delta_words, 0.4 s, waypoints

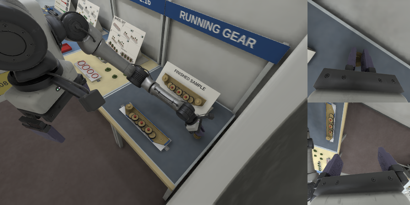R -163 262 186, 6 100 3, -26 5 -97, 94. L 301 737 421, 63 74 -25, -38 0 -93, 16. Base. Camera 799, 4 76 65, 100 -5 0

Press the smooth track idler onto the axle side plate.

R right 0 L left 155 up 23 near 23 cw 11 close 16
